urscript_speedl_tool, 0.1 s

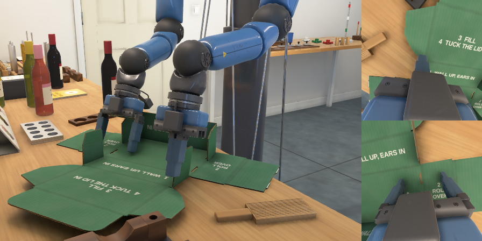R -169 351 898, -21 89 -41, -89 0 45, 94. L -14 318 672, -16 94 -31, -89 0 46, 0. Base. Camera 371, 0 30 95, 100 0 0

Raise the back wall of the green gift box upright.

speedl(in_tool([0.000, 0.000, 0.000, 0.00, 0.00, 0.00]), a=5) # right
rq_move(0) # right
speedl(in_tool([-0.029, -0.002, -0.074, 0.00, 0.00, 0.00]), a=5) # left
rq_move(255) # left
set_base([0.000, 0.000, 0.00])
